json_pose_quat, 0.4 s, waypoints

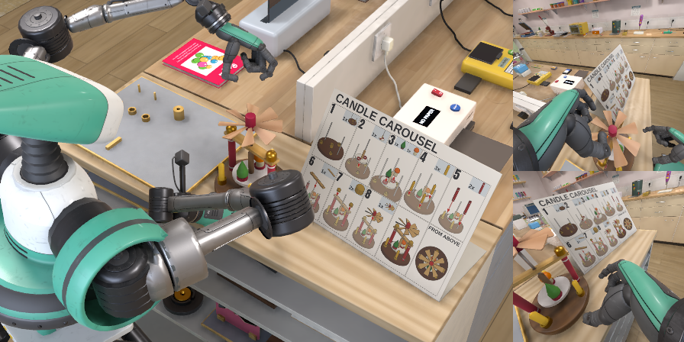R 429 18 84, 61 42 -66, 57 -82 0, 52, tips 15 1 125, 15 92 126, 6 43 74, -9 41 66, -22 39 59. L 560 122 295, -28 -41 -87, -81 59 -2, 29, tips 16 -16 107, 16 -77 107, 7 -43 74, -10 -40 66, -21 -39 59. Base. Camera -289 -935 1277, 47 57 -68, 77 -64 -1
{"right": {"position": [0.429, 0.018, 0.084], "rotation": [0.121, -0.870, -0.274, -0.391], "gripper": 0.052, "thumb": [0.015, 0.001, 0.125], "index": [0.015, 0.092, 0.126], "middle": [0.006, 0.043, 0.074], "ring": [-0.009, 0.041, 0.066], "little": [-0.022, 0.039, 0.059]}, "left": {"position": [0.560, 0.122, 0.295], "rotation": [0.224, 0.437, -0.862, 0.125], "gripper": 0.029, "thumb": [0.016, -0.016, 0.107], "index": [0.016, -0.077, 0.107], "middle": [0.007, -0.043, 0.074], "ring": [-0.010, -0.040, 0.066], "little": [-0.021, -0.039, 0.059]}, "base": [0.000, 0.000, 0.000]}

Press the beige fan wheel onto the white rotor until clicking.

{"right": {"position": [0.429, 0.018, 0.083], "index": [0.015, 0.093, 0.126], "middle": [0.006, 0.044, 0.075], "ring": [-0.009, 0.041, 0.065], "little": [-0.021, 0.039, 0.059]}, "left": {"position": [0.562, 0.126, 0.307], "rotation": [0.224, 0.437, -0.862, 0.124], "ring": [-0.010, -0.040, 0.065], "little": [-0.022, -0.039, 0.060]}}
